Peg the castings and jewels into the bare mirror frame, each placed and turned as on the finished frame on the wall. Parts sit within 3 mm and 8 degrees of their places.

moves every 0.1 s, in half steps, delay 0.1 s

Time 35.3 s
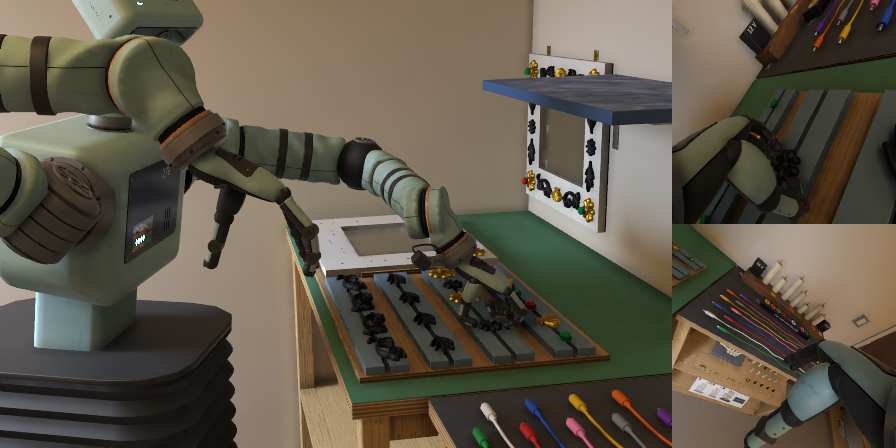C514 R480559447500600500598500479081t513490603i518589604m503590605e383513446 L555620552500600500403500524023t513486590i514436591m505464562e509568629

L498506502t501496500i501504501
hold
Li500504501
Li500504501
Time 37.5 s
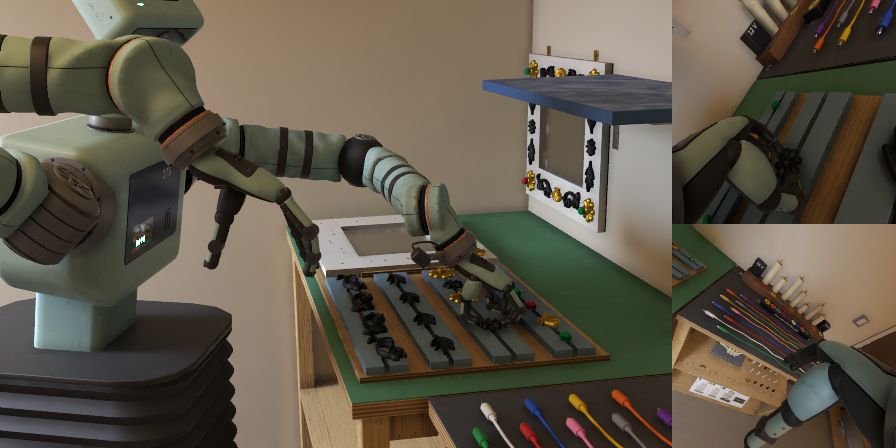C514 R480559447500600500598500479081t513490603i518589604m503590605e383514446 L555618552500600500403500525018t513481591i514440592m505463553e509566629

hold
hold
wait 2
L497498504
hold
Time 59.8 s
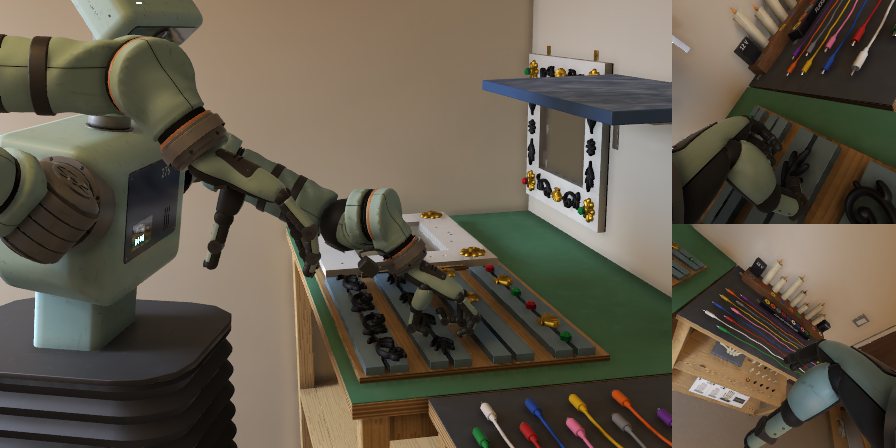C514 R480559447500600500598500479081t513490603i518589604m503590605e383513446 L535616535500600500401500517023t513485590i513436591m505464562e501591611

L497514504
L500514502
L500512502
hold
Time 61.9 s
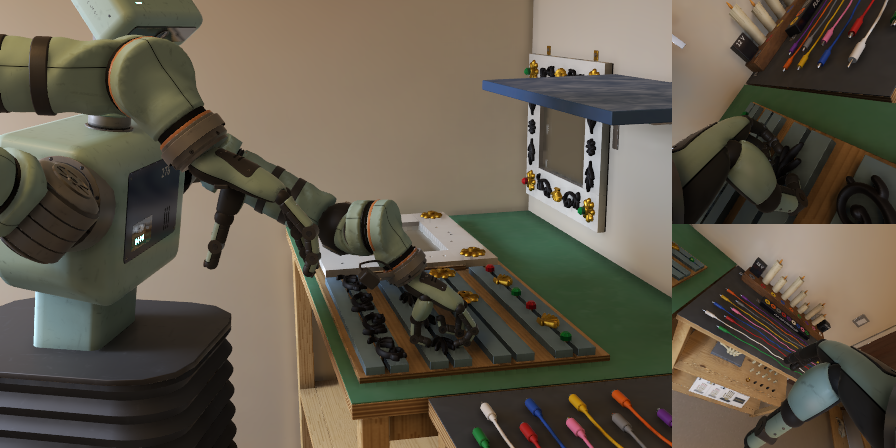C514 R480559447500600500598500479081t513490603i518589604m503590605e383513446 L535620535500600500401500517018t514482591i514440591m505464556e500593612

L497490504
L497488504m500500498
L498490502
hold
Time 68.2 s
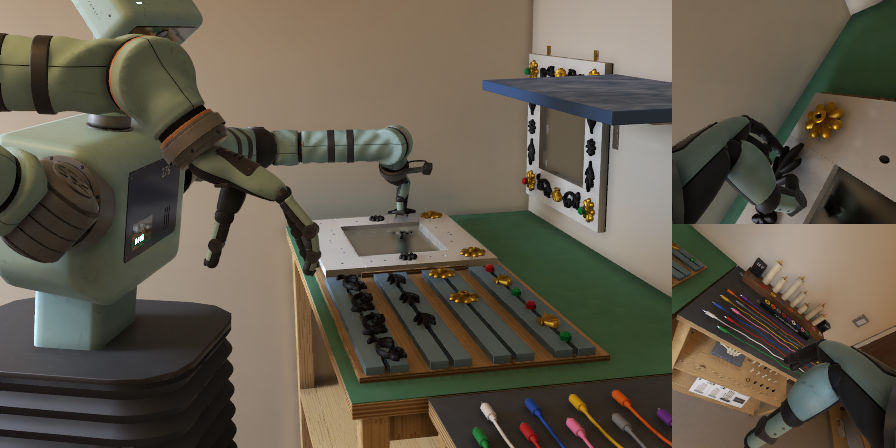C514 R480558448500600500598500479081t513490603i518589604m503590605e384513446 L535615723501600501485501401018t513482591i514440591m505463553e456570690

hold
L496502499
L496504499
L498502500
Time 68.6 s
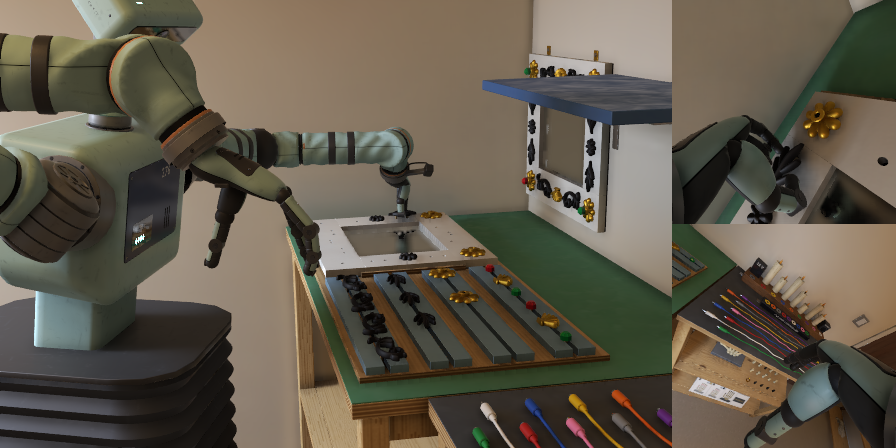C514 R480558448500600500598500479081t513490603i518589604m503590605e384513446 L535616723502600501485501401018t513482591i514440591m505463553e456570690

hold
Lt501493498
hold
hold
L498502500
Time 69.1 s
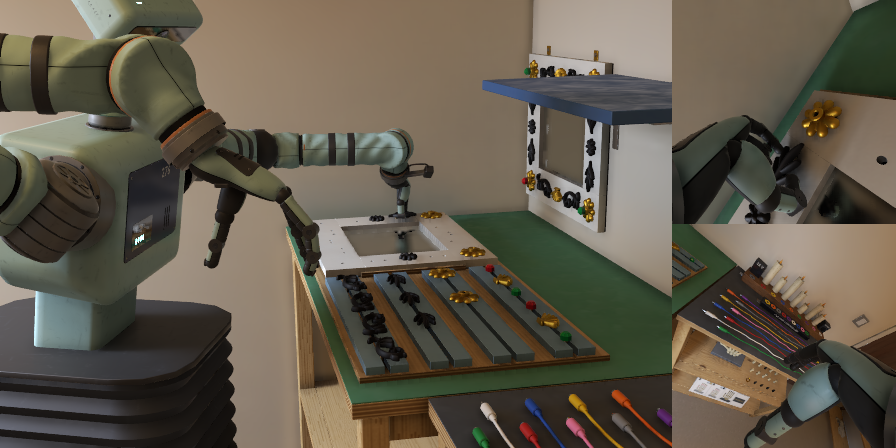C514 R480558448500600500598500479081t513490603i518589604m503590605e384513446 L535617723501600501485501401018t513482591i514440591m505463553e456570690

L498506500t501495499i501506498
Lt500498499i500502499
L498498500t500501500i500499500
Lt500502500i500498500
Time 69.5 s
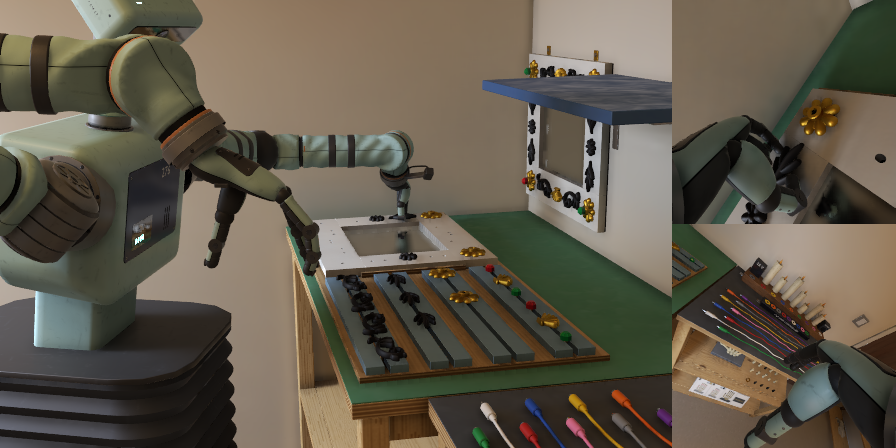C514 R480558448500600500598500479081t513490603i518589604m503590605e384513446 L535618723501600501485501401018t513482591i514440591m505463553e456571690

Lt500503500i500498500
Lt499503500i499497500
Lt499503500
Li500498500
Lt500502500
Li500499500
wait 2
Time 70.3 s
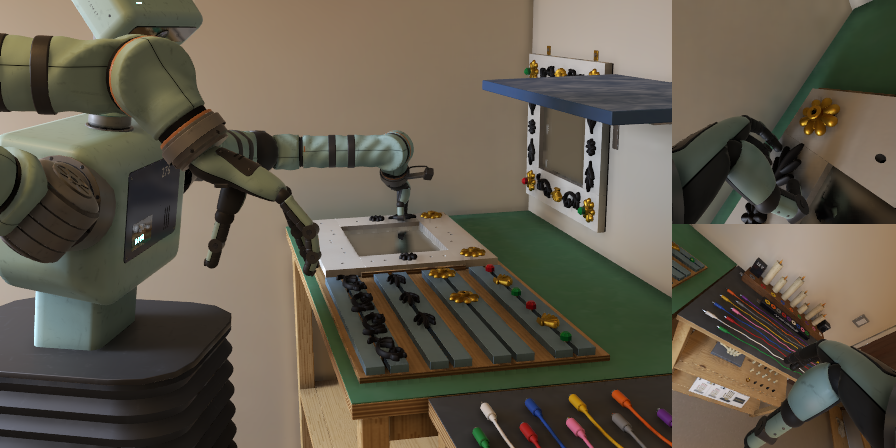C514 R480558448500600500598500479081t513490603i518589604m503590605e384513446 L535618723501600501485501401025t512487591i514436591m505463553e456571690

L498480498
L498462491500502500500t500499501
L497452463500510500500t501498500m500501504
L495454432500520500500m500501506
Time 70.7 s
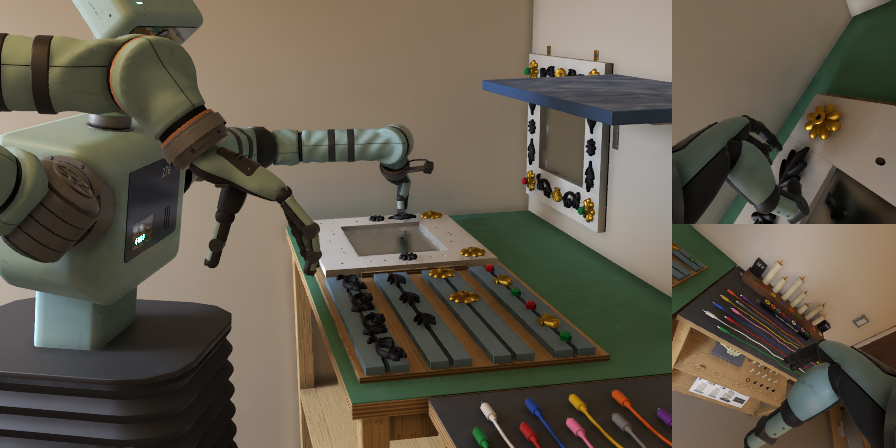C514 R480558448500600500598500479081t513490603i518589604m503590605e384513446 L536612719502600501482501402025t512487591i514436591m505463554e455567691

L495468405500526500500m500501506
L496484389498530502500m500500505e485492505
L497494383498534502500m500500504e491502502
L498498381498534502500
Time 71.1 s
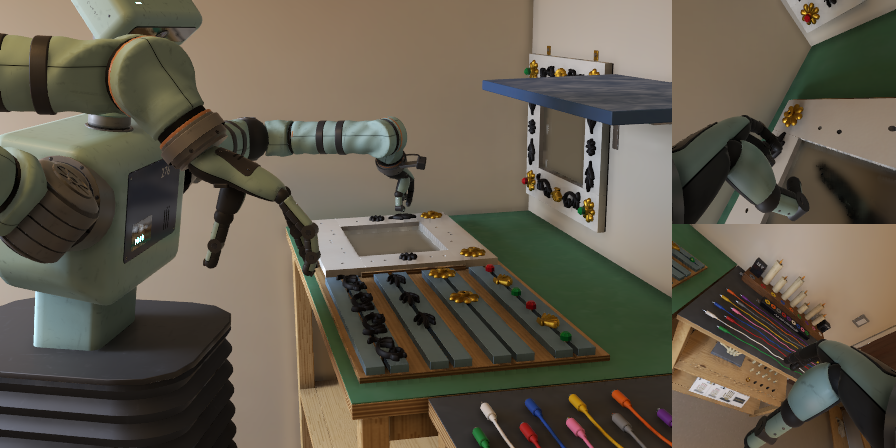C514 R480559448500600500598500479081t513490603i518589604m503590605e384513446 L535608700501600501464501407023t513485591i514436591m505464560e452564692

L496498381498532502500
L495498383498532500500
L495496383498534500500e522510492
L496496381498534502500e533516488
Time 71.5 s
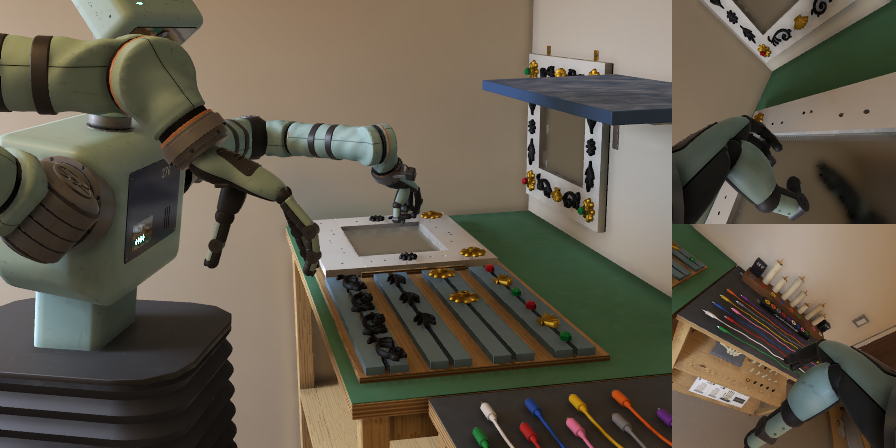C514 R480558448500600500598500479081t513490603i518589604m503590605e384513446 L534608671501600501439502421023t513485591i514436591m505464562e455564691

L498498381498534502500e542518484
L498498381498534502500e547530479
L498496381498534500500e553538472
L498498381498534500500e558540465
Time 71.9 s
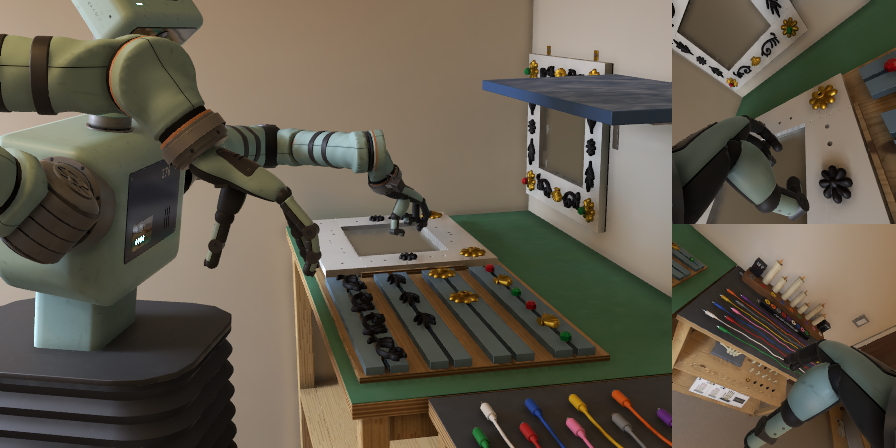C514 R480558448500600500598500479081t513490603i518589604m503590605e384513446 L533608648501600501423501436023t513485591i514436591m505464562e462568688

L498498381498534502500e562542457
L498496381498534502500e563542450
L496496381498534500500e564540444
L496498381498534500500e564538437
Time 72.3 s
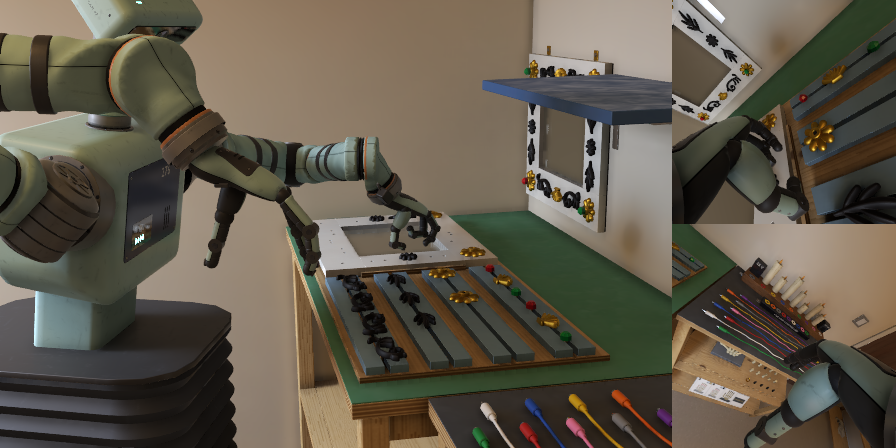C514 R480559448500600500598500479081t513490603i518589604m503590605e384513446 L532608619500600500408500460023t513485591i514436591m505464562e479578676

L497498383498534500500e561536429
L497496383498534500500e556532424
L497496383498532500500e553530419
L495496383498532500500e548528414
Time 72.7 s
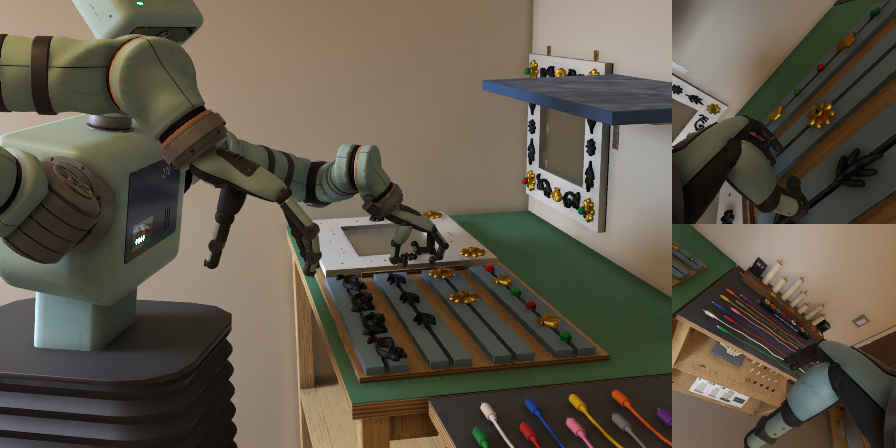C514 R480558447500600500598500479081t513490603i518589604m503590605e383513446 L532608593500600500401500484023t513485591i514436591m505464562e491585659

L495498383500534500500e541526410
L497498385500534500500e532524411
L497506395498530500500
L496516411498526500500
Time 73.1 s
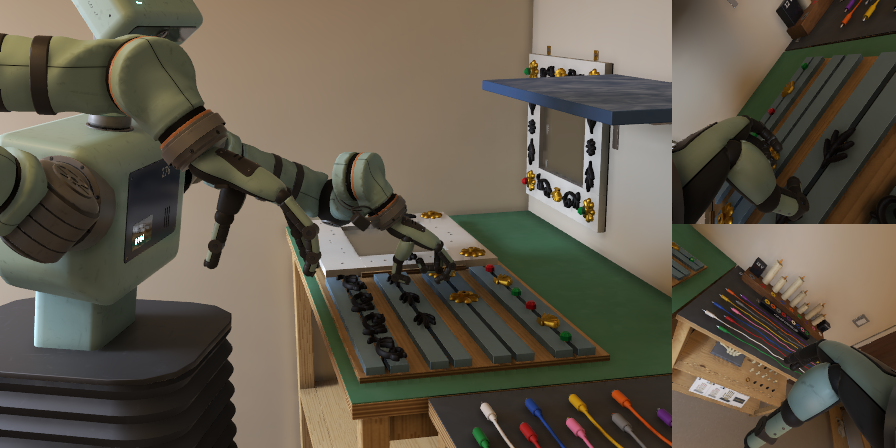C514 R480559447500600500598500479081t513490603i518589604m503590605e383513446 L531609568500600501400500509023t513485591i514436591m505464562e499590640

L497526446498516500500
L498528479498506500500
L498516498
hold
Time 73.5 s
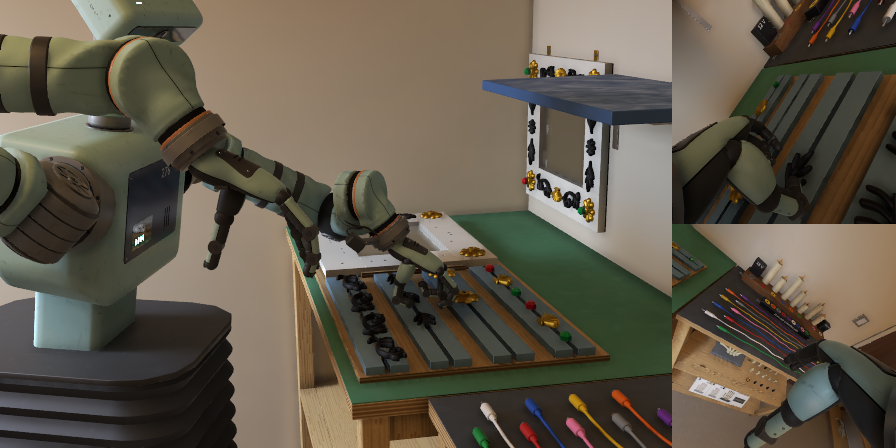C514 R480559447500600500598500479081t513490603i518589604m503590605e383513446 L531614560500600501401500516023t513485591i514436591m505464562e498593635

hold
hold
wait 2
L499498504
L499498506
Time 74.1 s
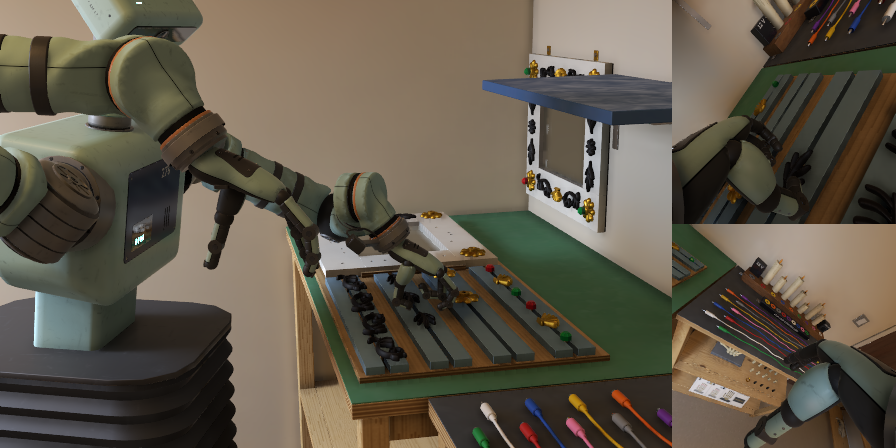C514 R480559447500600500598500479081t513490603i518589604m503590605e383513446 L531614561500600500401500516023t513485591i514436591m505464562e498594635

hold
hold
hold
L498508502
L500516502
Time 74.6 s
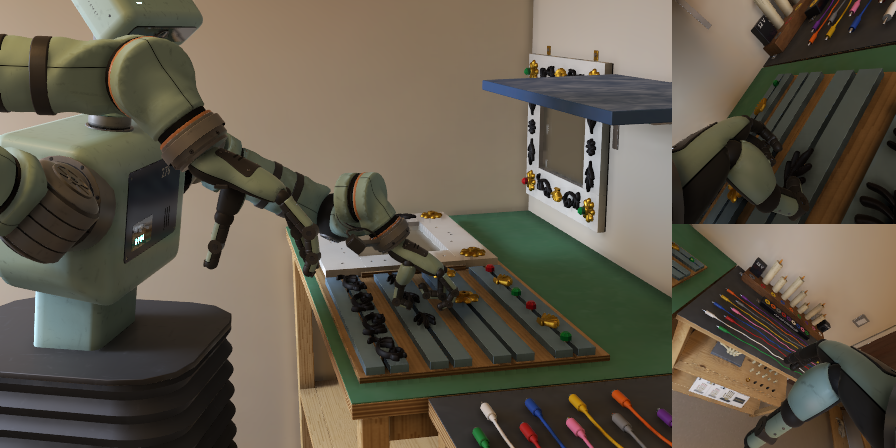C514 R480559447500600500598500479081t513490603i518589604m503590605e383513446 L531614561500600500401500516023t513485591i514436591m505464562e498594635

L500518502
L498516502
L498512502
L498510502
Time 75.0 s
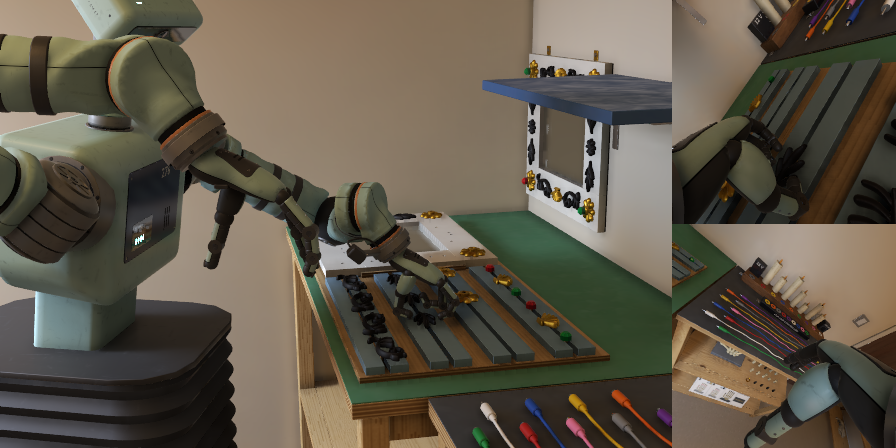C514 R480559447500600500598500479081t513490603i518589604m503590605e383513446 L531619561500600500401500516023t513485591i514436591m505464562e496596636

L498506502
hold
Lt501496500i501504501
hold
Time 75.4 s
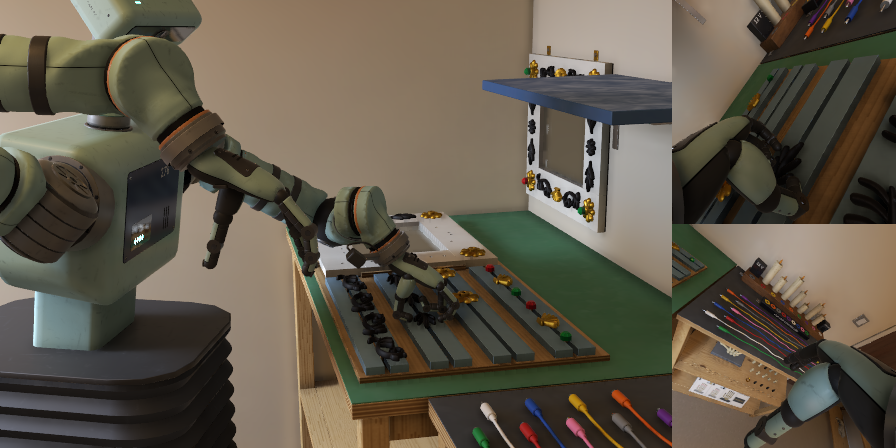C514 R480559447500600500598500479081t513490603i518589604m503590605e384513446 L531620561500600500401500516023t513485590i513436590m505464562e496596636

hold
Lt500499501i500504501
Lt500503501i500504501
Li500504501
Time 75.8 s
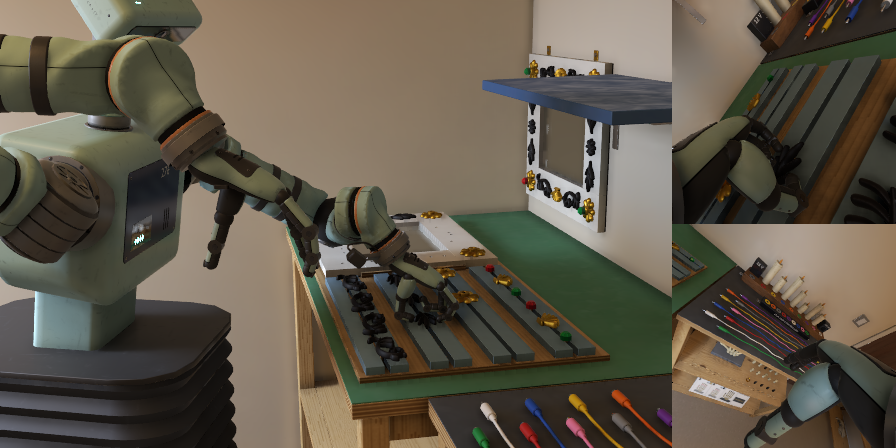C514 R480559447500600500598500479081t513490603i518589604m503590605e384513446 L531620561500600500401500516018t514483590i514439591m505464562e496596636

Lt500501500i500500501
Lt500496500i500502500m500500499
Lt501493499i501504499m500500497
Li501505499
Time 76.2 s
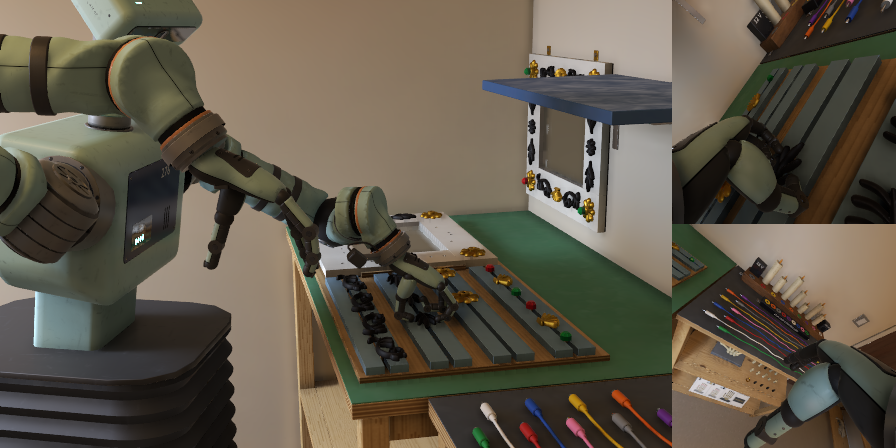C514 R480559447500600500598500479081t513490603i518589604m503590605e383513446 L531620561500600500401500516018t513483590i514440590m505464562e496596636

Lt501493499i501507499m500500497
L500500502m500500497
hold
L498498502
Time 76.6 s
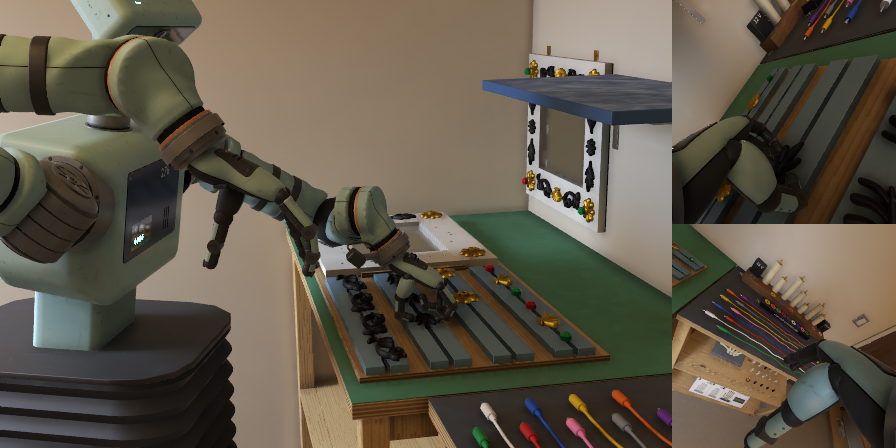C514 R480559447500600500598500479081t513490603i518589604m503590605e384513446 L531620561500600500401500516018t514482590i514440591m505464558e496596636

L498496502m500500497
L498494502
L498490502
L498488502
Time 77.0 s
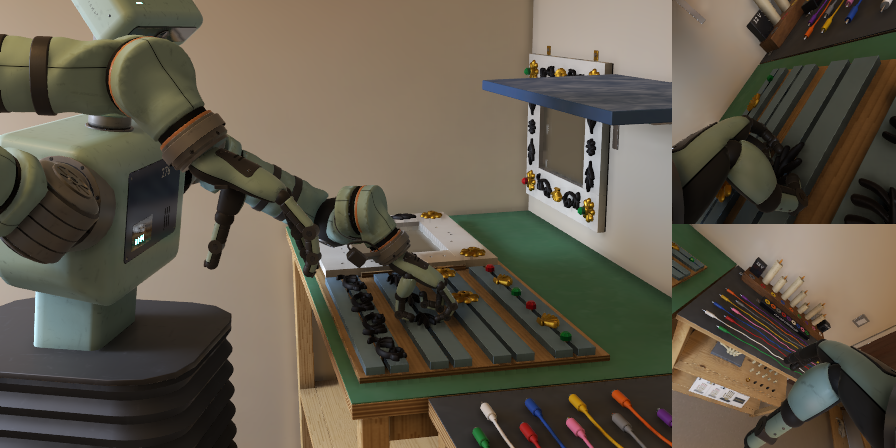C514 R480559447500600500598500479081t513490603i518589604m503590605e383513446 L531619561500600500401500516018t514482591i514440591m505464555e497596636

L497490504m500499499
hold
L500496502
hold
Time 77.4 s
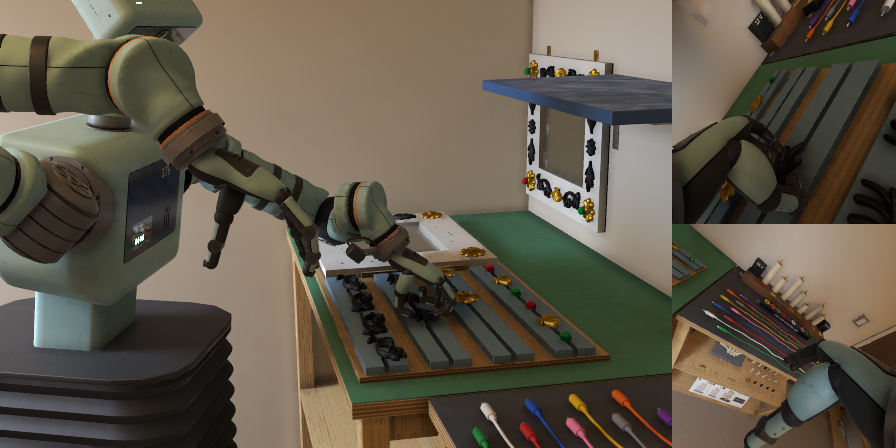C514 R480559447500600500598500479081t513490603i518589604m503590605e383513446 L531618561500600500401500516018t514482591i514440592m505463554e497596636

hold
L497480504
L498462510500496500500
L505454538500480500500
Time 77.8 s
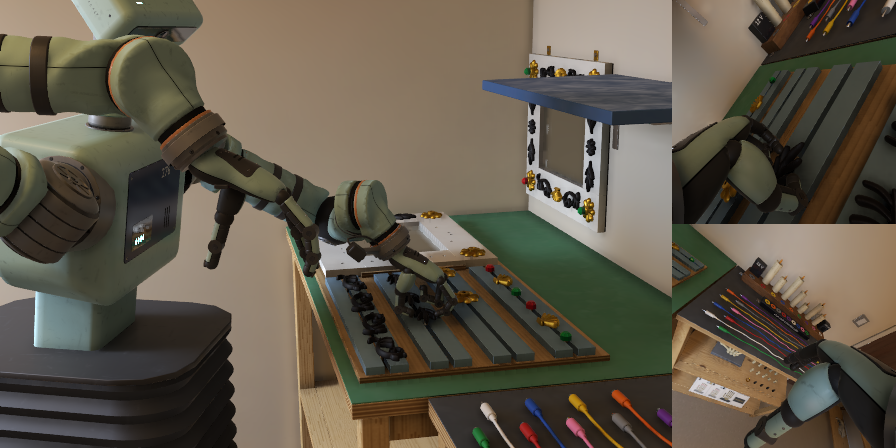C514 R480559447500600500598500479081t513490603i518589604m503590605e383513446 L531616561500600500401500516018t514482591i514440592m505463554e497595636

L512456572500464500500
L515472597500450500500
L518486612500440500500e499446567
L519494618500438500500e499420577
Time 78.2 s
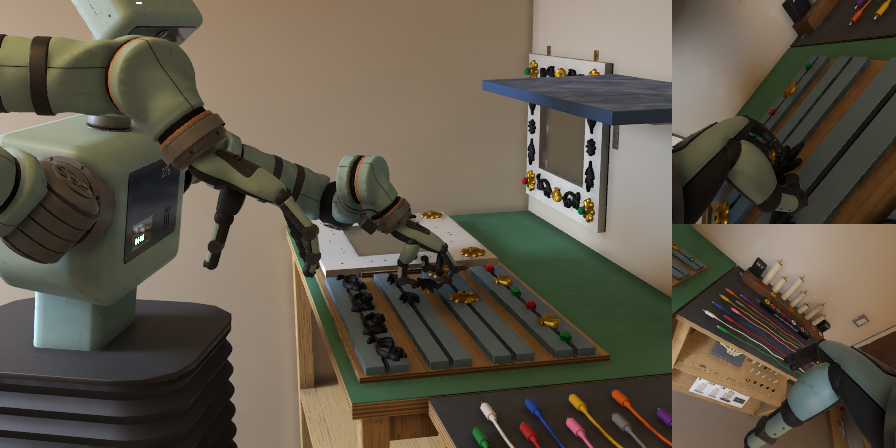C514 R480559447500600500598500479081t513490603i518589604m503590605e383513446 L534608574500600500400500491018t514482591i514440592m505463554e498588643

L519496618500438500500e493410574
L519498618502436502500e487412565
L519496618502436502500e481424553
L519496618500438500500e476432548
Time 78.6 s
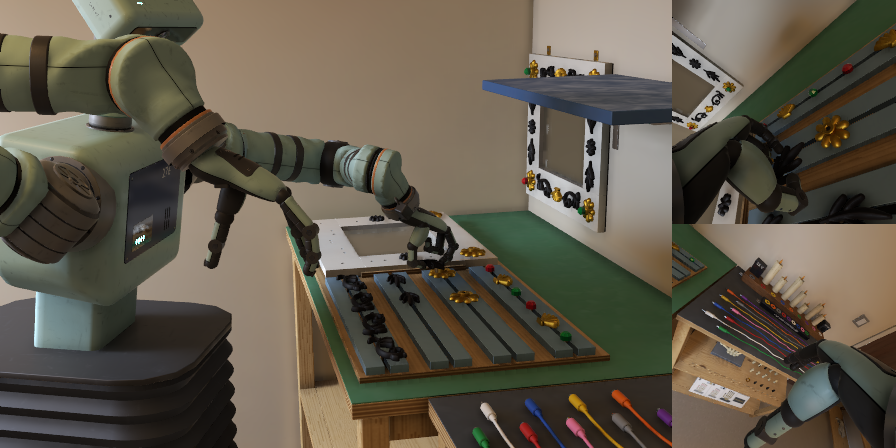C514 R480558447500600500598500479081t513490603i518589604m503590605e383513446 L539608603500600500419500441018t514482591i514440592m505463554e496566662

L519496618500438500500e476444538
L517498616502438500500e480442527
L518500612502438500500e487418514
L516508603500444500500e491412502
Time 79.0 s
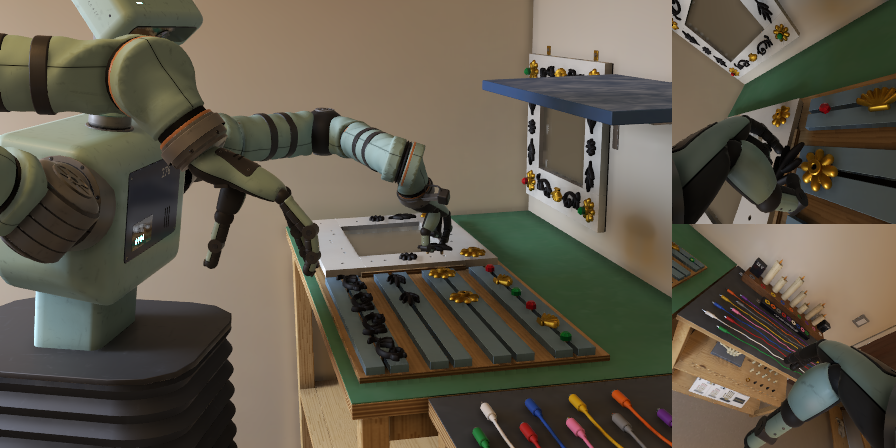C514 R480558447500600500598500479081t513490603i518589604m503590605e383513446 L543608626500600499450499414018t514482591i514440592m505463554e491556668

L514514591500452500500e497434493
L507524558502470500500e504472491
L501528525502488500500
L499518506
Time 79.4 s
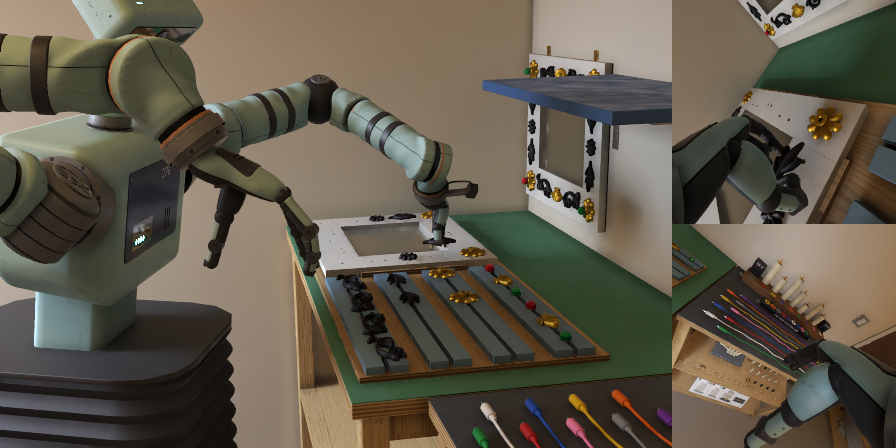C514 R480559447500600500598500479081t513490603i518589604m503590605e383513446 L547613645500600499483499401018t514482591i514440592m505463554e491543668

L498504502
hold
hold
hold
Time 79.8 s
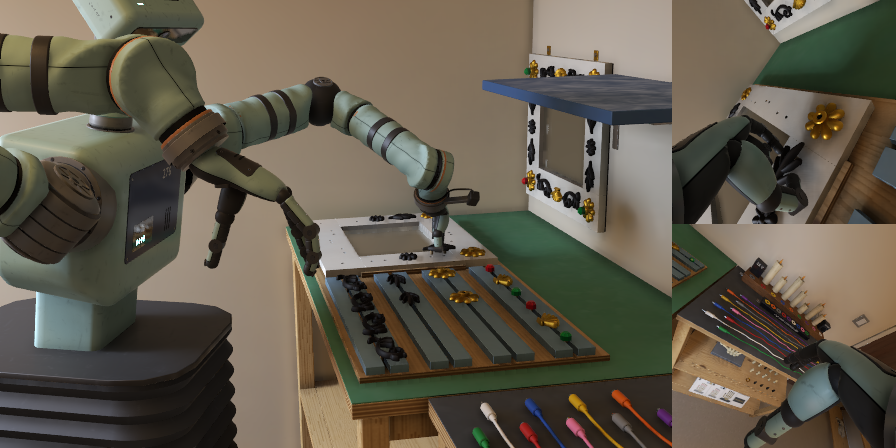C514 R480558448500600500598500479081t513490603i518589604m503590605e383513446 L547615645500600500484500401018t514482591i514440592m505463554e491544668

L498498500
L498498498
hold
hold
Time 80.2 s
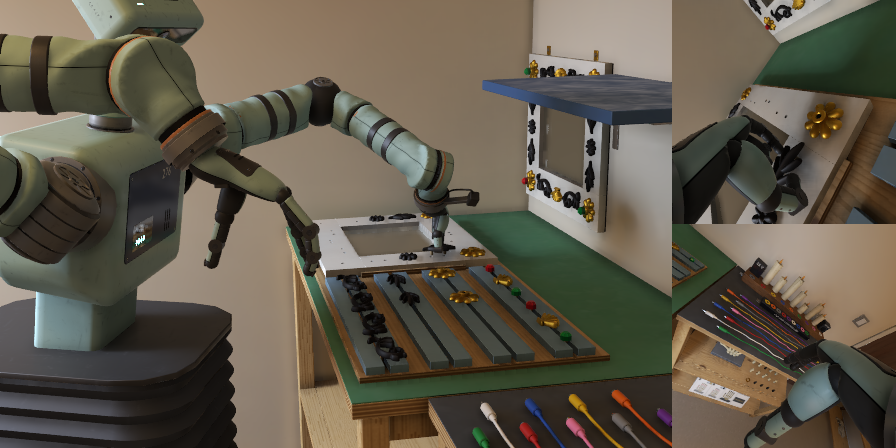C514 R480559447500600500598500479081t513490603i518589604m503590605e383513446 L547615645500600500484500401018t514482591i514440592m505463554e491544668

hold
L496500499
hold
L496500501
L498500502
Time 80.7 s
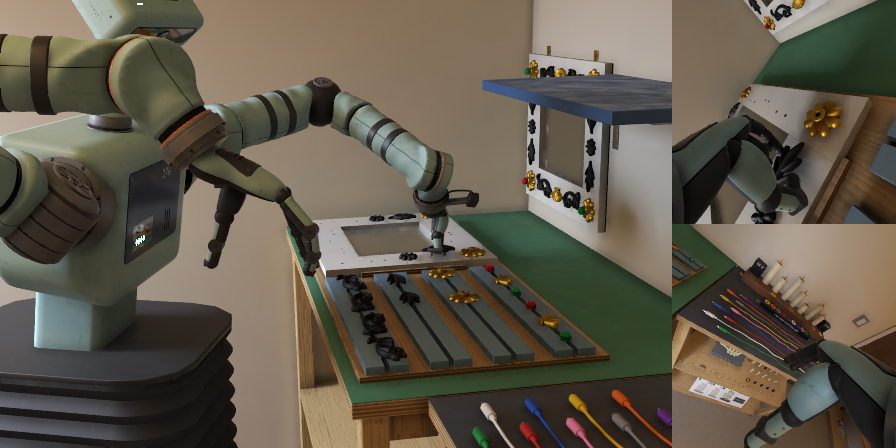C514 R480559447500600500598500479081t513490603i518589604m503590605e383513446 L546615645500600500484500401018t514482591i514440592m505463554e491544668

L498504500
L498506500
hold
hold
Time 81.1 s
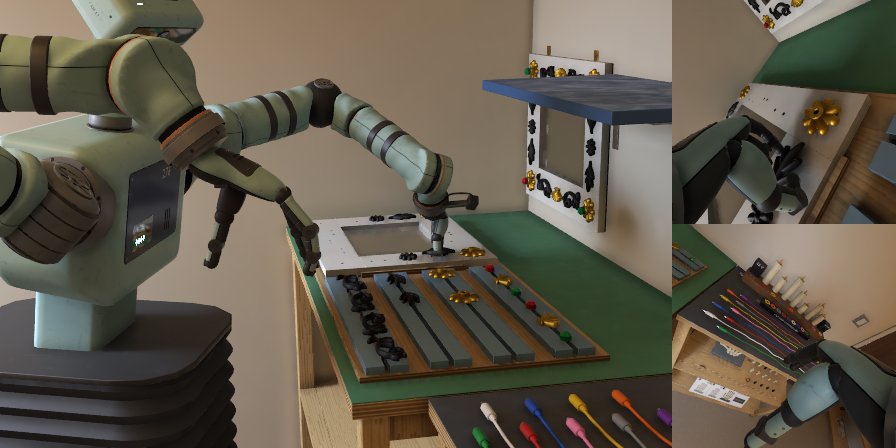C514 R480559447500600500598500479081t513490603i518589604m503590605e383513446 L546617645500600500484500401018t514482591i514440592m505463554e491544668

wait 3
L498496502
hold
hold
L498502502
L498508502t500495498i501505498m500500499
Lt500498499i500502499
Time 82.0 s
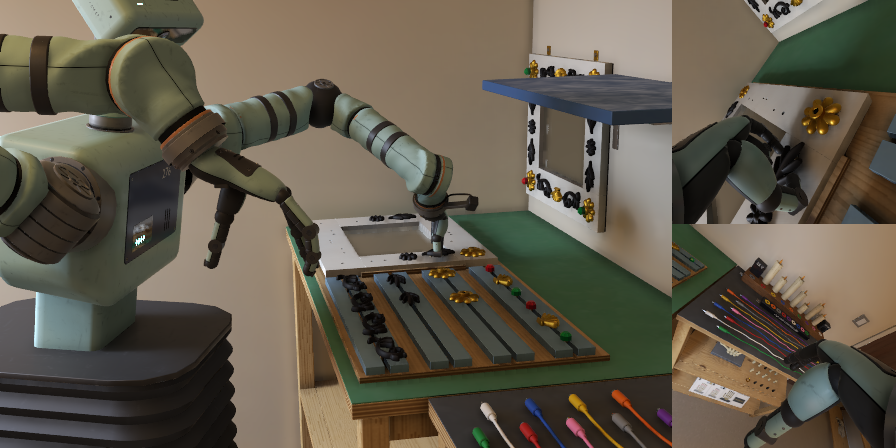C514 R480559447500600500598500479081t513490603i518589604m503590605e383513446 L546618645500600500484500401018t514482591i514440592m505463553e491545668

Lt500501500i500499500m500500501
Lt500502500i500499500m500500501
Lt500503500i500498500
L498498500t500503500i500497500
Li499497500m500500501
